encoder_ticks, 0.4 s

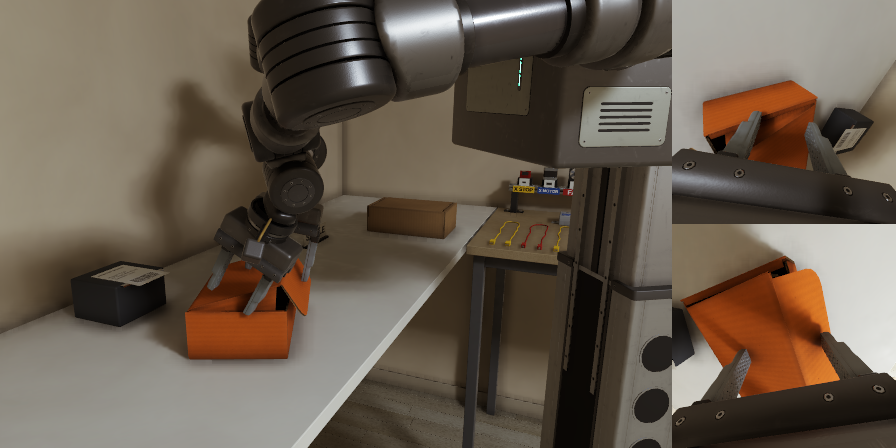R joints 93 9 -118 112 -68 -18 115, 462 -101 902, 20 -5 -98, -95 22 -21, 88. L joints 81 16 -105 105 -52 -36 52, 533 23 906, 42 -30 -86, 78 -36 51, 55. Torso joints 799. Base. Camera 493 782 1191, -14 -96 -23, -99 15 0
3106,2147,709,3317,1270,1846,3354,88,2974,2233,849,3241,1452,1641,2642,55,799,0,0,2048

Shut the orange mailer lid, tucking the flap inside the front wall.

3085,2128,688,3328,1278,1816,3385,88,2972,2231,847,3235,1453,1643,2636,56,799,0,0,2048
